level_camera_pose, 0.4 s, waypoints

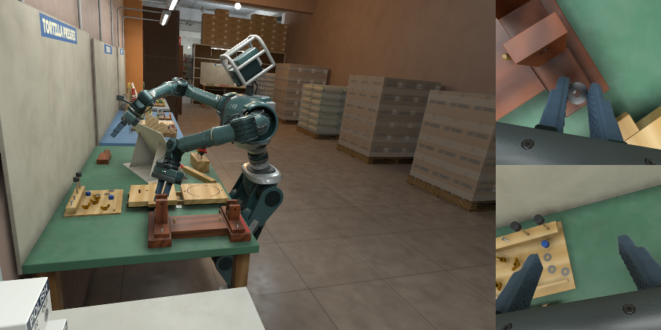R -576 322 1424, -62 76 -17, -26 0 97, 82. L -288 493 1105, -20 92 -33, -88 -2 48, 21. Base. Camera 1387, 2 29 96, 100 -8 0
R356581606438576483474500597082 L428623526480592467412498548021 B500500500

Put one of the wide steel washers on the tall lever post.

R356580606437576483474500597082 L428626526480592466413499549017
